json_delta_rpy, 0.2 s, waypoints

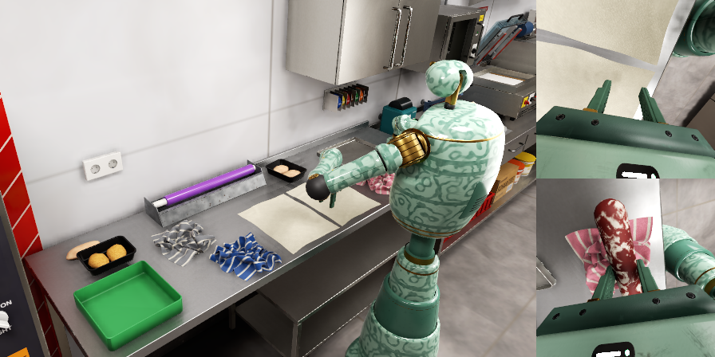R 366 -315 123, -1 0 -100, -100 4 1, 37. L 360 204 102, 0 0 -100, -100 0 0, 49. Base. Camera -657 1504 1105, 64 -60 -48, -67 -74 3

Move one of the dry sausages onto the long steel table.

{"right": {"position": {"x": 4.2, "y": 41.9, "z": 0.4}, "rotation": {"roll": 0.6, "pitch": -0.2, "yaw": 0.2}, "grip": 0.31}, "left": {"position": {"x": -0.1, "y": -0.1, "z": 0.0}}, "base": {"forward": 0.1, "left": 0.1, "turn_left": 0.0}}
